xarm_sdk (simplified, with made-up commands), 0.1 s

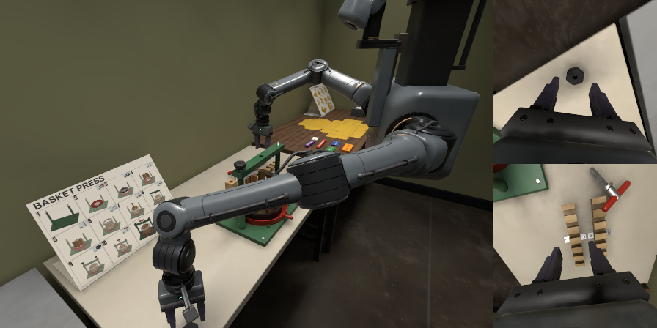R 541 -311 171, 0 0 -100, 94 -35 -1, 51. L 562 564 72, 0 0 -100, 87 50 0, 58. Base. Camera 320 890 664, 23 -87 -44, -97 -24 -2
right.set_servo_cartesian([541.5, -310.5, 171.4, -179.7, -0.1, 69.4])
right.set_gripper_position(460)
left.set_servo_cartesian([561.6, 563.8, 72.3, -179.9, 0.2, 120.0])
left.set_gripper_position(522)
base.move(0.0, 0.0, 0.0)

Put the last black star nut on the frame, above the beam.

right.set_servo_cartesian([541.0, -310.5, 171.5, -179.7, 0.0, 69.4])
left.set_servo_cartesian([561.6, 563.8, 67.9, -179.9, 0.2, 120.0])
